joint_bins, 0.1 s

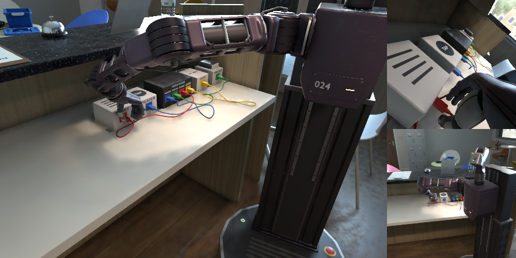R joints 93 35 122 74 32 62 -66, 175 -587 802, -4 -6 -100, -97 23 3, 26, tips 13 20 104, 18 58 105, 3 59 106, -10 59 102, -23 61 92. Torso joints 601. Base. Camera 859 -68 1257, -80 -33 -51, -40 91 4

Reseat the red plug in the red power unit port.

127 128 129 127 128 128 128 83 128 128 128 128 128 128 128 128 128 128 128 128 128 128 128 128 128 128 128
